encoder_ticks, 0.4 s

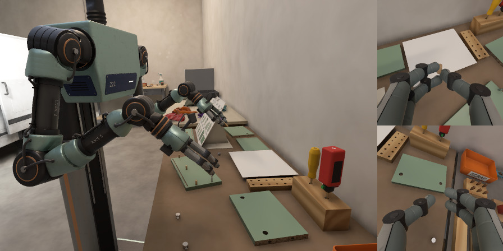R joints -13 15 136 15 -74 67, 483 -239 205, 73 12 -67, 44 -83 33, 14, tips 0 -16 145, 12 15 146, -12 15 147. L joints -13 15 137 14 -74 92, 482 240 204, 73 -12 -67, -17 -98 -1, 0, tips 0 8 145, 12 -9 146, -12 -3 145. Torso joints 738. Base. Camera 555 -769 458, -22 94 -25, 98 22 -4
1906,2222,3601,2214,1201,2808,14,0,-16,145,12,15,146,-12,15,147,1903,2218,3601,2213,1203,3095,0,0,8,145,12,-9,146,-12,-3,145,738,0,0,2048

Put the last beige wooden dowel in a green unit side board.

1909,2227,3595,2219,1203,2811,14,0,-16,145,12,15,146,-12,14,146,1908,2207,3597,2208,1199,3086,0,0,5,144,12,-2,144,-12,-3,145,738,-69,47,2180
